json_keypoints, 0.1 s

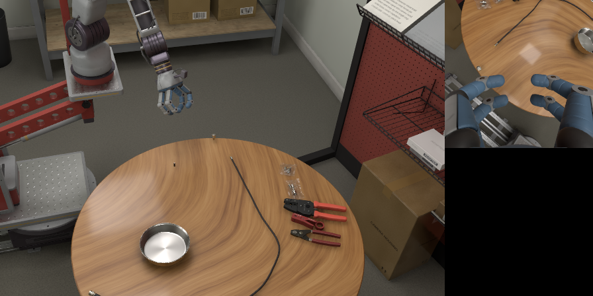R 557 -420 169, 22 -55 -80, -75 -62 22, 38, tips 18 -28 130, 18 26 130, -18 26 130, -18 -26 130. Camera 230 -1805 1256, 25 71 -66, 95 -30 5
{"arm": {"points": [530.5, -354.1, 265.7, 579.2, -401.9, 162.7, 535.5, -438.3, 175.5], "thumb": [18.4, -28.4, 130.5], "index": [18.4, 25.9, 130.0], "middle": [-18.4, 25.9, 130.0], "ring": [-18.4, -25.9, 129.9]}}

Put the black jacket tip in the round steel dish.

{"arm": {"points": [509.8, -368.4, 232.1, 556.2, -420.3, 129.9, 508.2, -453.3, 142.3], "thumb": [18.4, -27.8, 131.2], "index": [18.4, 28.0, 131.0], "middle": [-18.4, 28.0, 131.0], "ring": [-18.4, -27.3, 131.0]}}
